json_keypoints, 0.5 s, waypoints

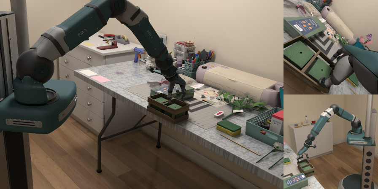R 538 457 100, 1 -2 -100, 72 70 0, 44, tips 16 5 123, 15 85 121, 6 43 74. Camera 459 -925 655, -6 93 -37, 100 8 5
{"arm": {"points": [536.3, 459.2, 220.2, 514.8, 434.4, 100.4, 560.9, 479.2, 100.1], "thumb": [16.1, 4.8, 123.3], "index": [15.1, 84.9, 121.0], "middle": [6.3, 43.3, 74.2]}}

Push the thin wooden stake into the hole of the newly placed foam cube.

{"arm": {"points": [600.3, 410.6, 236.1, 592.5, 394.3, 116.3, 618.4, 416.3, 116.4], "thumb": [16.9, 25.2, 106.7], "index": [18.2, 62.6, 108.0], "middle": [6.3, 43.3, 74.7]}}
